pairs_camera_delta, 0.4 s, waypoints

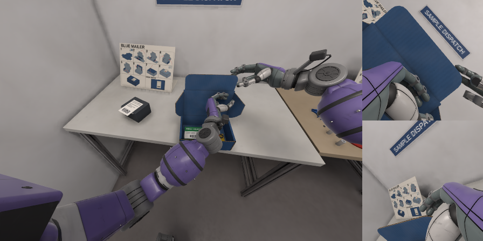R 209 -157 449, -94 20 28, 4 -73 68, 70, tips 15 5 124, 24 89 125, 6 89 125, -10 40 66. L 199 -89 510, 84 -37 39, 54 67 -51, 20, tips 15 -29 124, 24 -64 125, 6 -64 125, -10 -40 66. Base. Head 12 47. Camera 1381, 0 -68 -73

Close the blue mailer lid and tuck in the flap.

R: position x=+2 y=+11 z=-8 rotation rx=+0.0 ry=-1.6 rz=-1.7 grip=+1 thumb thumb_x=+0 thumb_y=+0 thumb_z=+0 index index_x=+0 index_y=+0 index_z=+0 middle middle_x=+0 middle_y=+0 middle_z=+0 ring ring_x=+0 ring_y=+0 ring_z=+0 | L: position x=+0 y=+0 z=+0 rotation rx=+0.0 ry=-0.1 rz=+0.0 grip=+1 thumb thumb_x=+1 thumb_y=-1 thumb_z=-1 index index_x=+0 index_y=+0 index_z=+0 middle middle_x=+1 middle_y=+0 middle_z=+1 ring ring_x=+0 ring_y=+0 ring_z=+0 | base forward=+0 left=+0 turn_left=+0.0
